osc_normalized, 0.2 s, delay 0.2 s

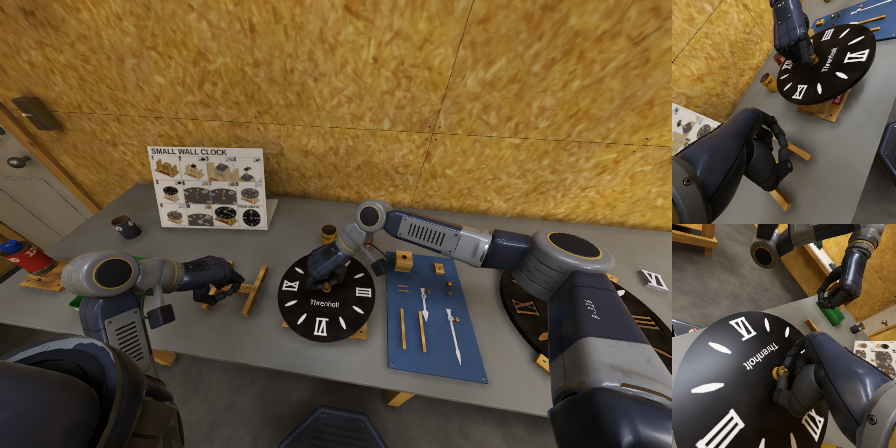R 405 82 114, -1 2 -100, -42 91 2, 5, tips 17 32 106, 18 60 108, 6 45 62, -10 43 56, -22 42 51. L 331 303 144, 0 0 -100, -82 57 0, 0, tips 17 -39 105, 20 -53 107, 6 -45 63, -10 -43 56, -22 -41 51. Base. Camera 114 13 635, 70 10 -70, 15 -99 0

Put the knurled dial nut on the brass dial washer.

[0.000, 0.000, 0.000, 0.000, 0.000, 0.000, 1.00, 0.000, 0.000, 0.000, 0.000, 0.000, 0.000, 0.000, 0.000, 0.000, 0.000, 0.000, 0.000, 0.000, 0.000, 0.000, 0.000, 0.000, 0.000, 0.000, 0.000, 0.000, 0.99, 0.007, -0.030, -0.023, 0.007, 0.028, -0.023, 0.000, 0.000, -0.015, 0.001, -0.003, -0.015, -0.003, -0.006, -0.010, 0.000, 0.000, 0.000]
